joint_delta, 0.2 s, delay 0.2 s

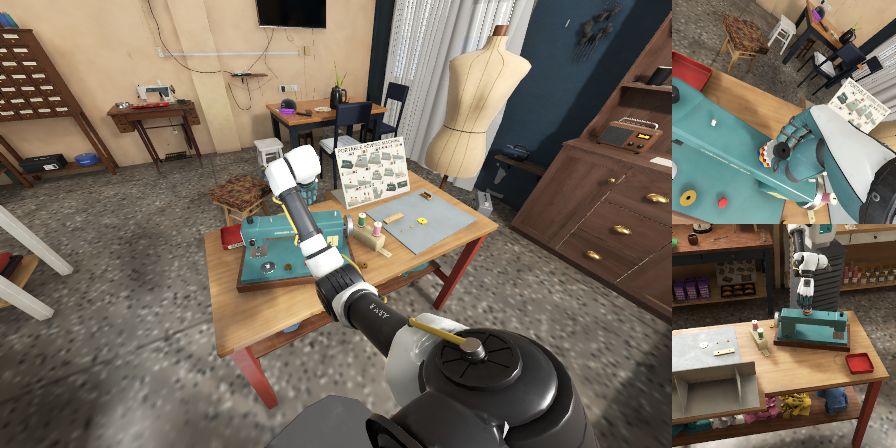R joints 48 12 84 -6 -97 21, 610 -361 250, -1 0 -100, 87 -49 -1, 23, tips 15 27 124, 21 65 126, 4 66 125, -12 64 122, -28 66 109. Torso joints 351. Base. Head -39 38. Camera 76 -58 682, 58 -49 -64, -63 -77 2

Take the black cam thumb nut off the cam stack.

R500500499500501500483t501514496i499491498m500497499r500495500l500495500 B500500500
